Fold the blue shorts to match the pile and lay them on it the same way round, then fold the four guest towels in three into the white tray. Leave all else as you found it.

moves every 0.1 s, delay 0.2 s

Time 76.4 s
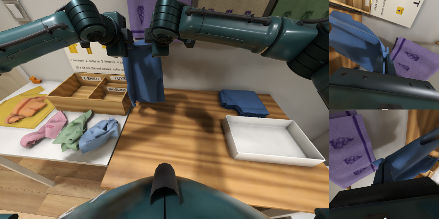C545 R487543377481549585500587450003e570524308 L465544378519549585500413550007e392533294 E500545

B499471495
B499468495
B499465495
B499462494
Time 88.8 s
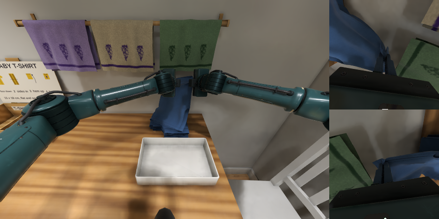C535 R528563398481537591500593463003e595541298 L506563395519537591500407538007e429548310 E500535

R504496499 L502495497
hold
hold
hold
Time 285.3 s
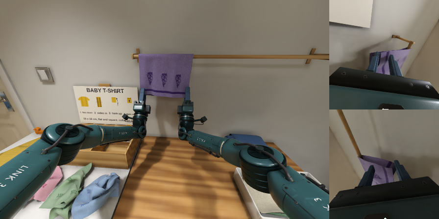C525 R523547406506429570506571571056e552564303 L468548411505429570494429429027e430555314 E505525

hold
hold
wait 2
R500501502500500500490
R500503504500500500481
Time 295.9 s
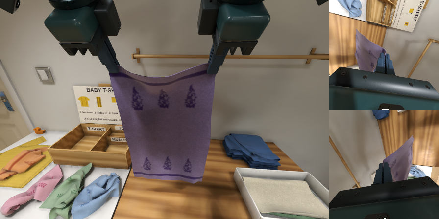C525 R521511322505579562494562422002e586500279 L468511326505579561507438579002e397494273 E505525

hold
hold
hold
hold
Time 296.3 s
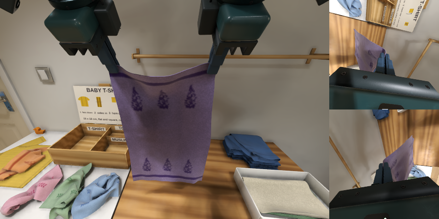C525 R521511322505579562494562422002e586500279 L468511326505579561506438579002e397494273 E505525

hold
hold
hold
hold
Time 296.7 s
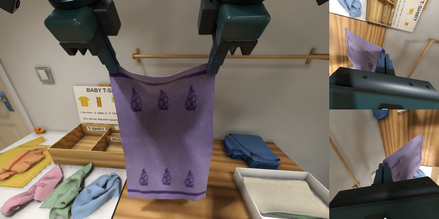C525 R521511322505579562494562422002e586500279 L468511326505579561506438579002e397494273 E505525

hold
hold
hold
hold
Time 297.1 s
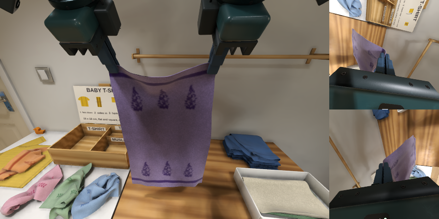C525 R521511322505579562494562422002e586500279 L468511326505579561506438579002e397494273 E505525

hold
hold
hold
hold
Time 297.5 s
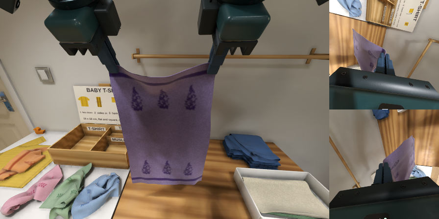C525 R521511322505579562494562422002e586500279 L468511326505579561507438579002e397494273 E505525

hold
B500497500
B500492500
B500487500
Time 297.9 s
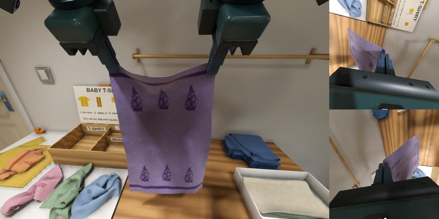C525 R521511322505579562494562422002e586500279 L468511326505579561506438579002e397494273 E505525

R502500500 B500483500
B500478501
B500474501
B499471501
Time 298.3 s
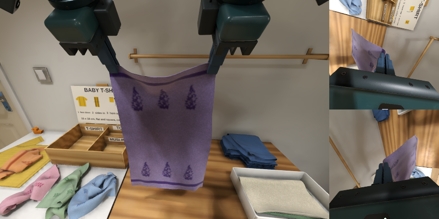C525 R521511322505579562494562422002e587500279 L468511326505579561506438579002e398494273 E505525

B499468500
B500465500
B500463500
B500462501
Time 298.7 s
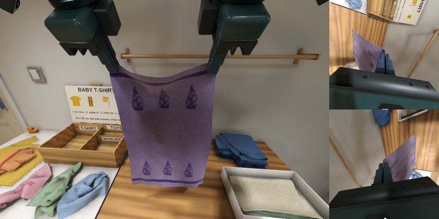C525 R521511322505579562494562422002e588500279 L468511326505579561506438579002e399494273 E505525

B500461501
B500461501
B499462501
B499463501
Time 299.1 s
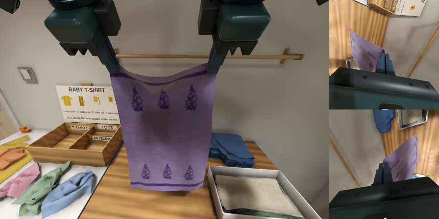C525 R521511322505579562494562422002e588500279 L468511326505579561506438579002e399494273 E505525

B500465500
B500467500
B500470501
B500473501
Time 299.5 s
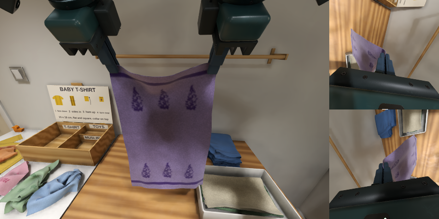C525 R521511322505579562494562422002e587500279 L468511326505579561507438579002e398494273 E505525

B500477500
B499481500
B499486500
B500491500
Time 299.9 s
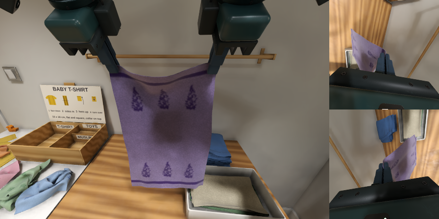C525 R521511322505579562494562422002e586500279 L468511326505579561507438579002e397494273 E505525

hold
hold
hold
hold
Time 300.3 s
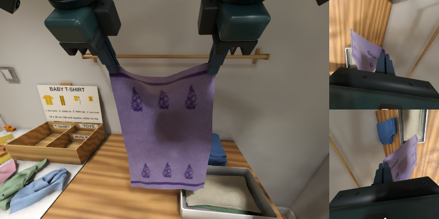C525 R521511322505579562494562422002e585500279 L468511326505579561507439579002e396494273 E505525

hold
hold
hold
hold
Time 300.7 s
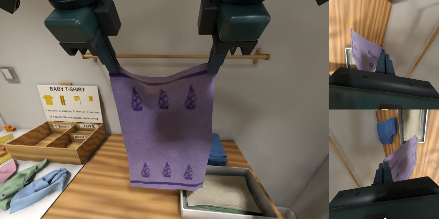C525 R521511322505579562494562422002e586500279 L468511326505579561507438579002e397494273 E505525

hold
hold
hold
E501502
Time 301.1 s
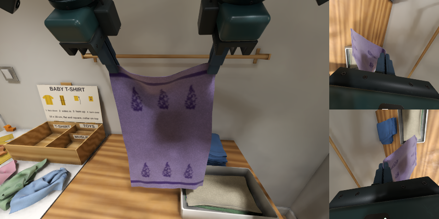C525 R521511322505579562494562422002e586500279 L468511326505579561507438579002e397494273 E505525

E505518
E513542
E519564
E520566
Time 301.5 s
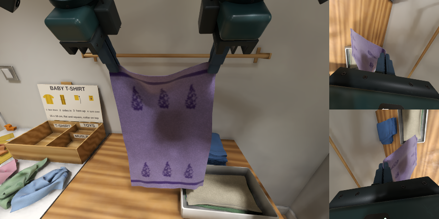C527 R522511321506579562493562422002e586500279 L469511326506579561507438579002e397494274 E505527

E514548
hold
hold
hold
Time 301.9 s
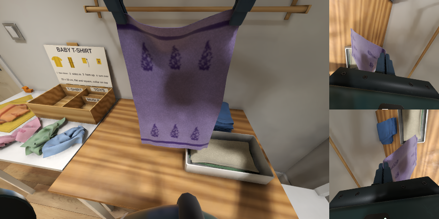C541 R529505321510579561488562422002e590494273 L476505329510579561513438578002e401488282 E510541

hold
hold
hold
R493501511501500500500e493493498 L492500511501500500500
R486501522e486487496 L485501523
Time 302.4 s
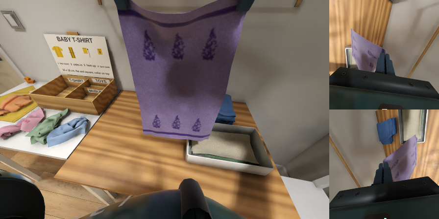C542 R529505321510579561487562422002e590494273 L476505329510579561513438578002e401488283 E510542

R482501528502500500500e482486498 L481503529501500499500
R482502529502500500500e481493505 L481503529502500499500
R485503528503500500500e482499511 L484503529503500500500
R487504528e483503512 L486503529
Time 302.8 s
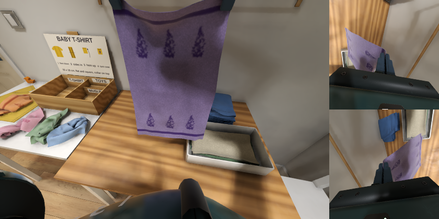C542 R523505331511577562487563424002e583489273 L469506340511578562513437577002e397492284 E510542

R489505529502500500500 L488505529502500500500
R491505528502500500500 L489505528502500499500
R493505527503500500500 L493505528502500499500
R496506528 L496505528502500500500
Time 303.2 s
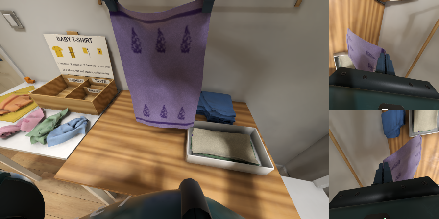C542 R518507343511576564487565425002e576491278 L464507352511576564513435575002e395496287 E510542

R499506529502500499500 L499506529503500500500
R500506528503500499500 L500506529503500500500e505502507
R500507528503500499500 L501507528503500499500
R501508528503500500500 L502508528503500499500
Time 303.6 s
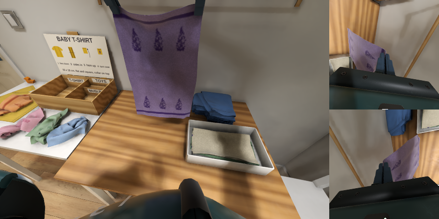C542 R517510355512573567488568428002e572494282 L463510364511574567513432572002e397498291 E510542

R502510529503500500500 L502510529503500499500
R502511530503500500500 L502510530503500500500
R502511530503500500500 L502510530503500500500
R502512530503500499500 L503512530503500499500
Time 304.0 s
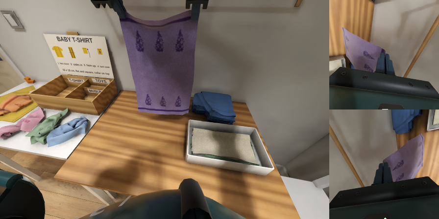C542 R517513367512571569488571430002e568498286 L463514376512571570512429570002e400501295 E510542

R503513530503500499500 L503513530503500499500e509505510
R503514530503500500500 L503513530503500499500e511504510
R504514531504500500500 L504514530503500500500
R505515531 L505515531503500500500
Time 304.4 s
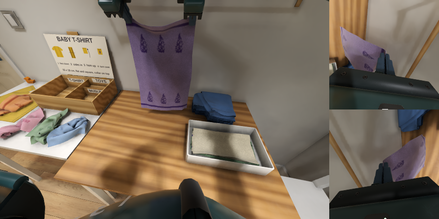C542 R518519379513568572488573433002e564503291 L464519389513568572511427567002e404503300 E510542

R505516531503500499500 L505515532503500499500
R505515529503500499500 L504515529503500499500
R503509519 L503510518
R501503507
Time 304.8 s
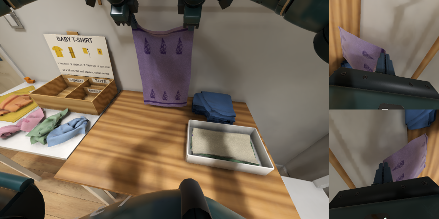C542 R520525393513565575489576436002e558510295 L466525402513565575511424564002e410507306 E510542

hold
hold
hold
hold
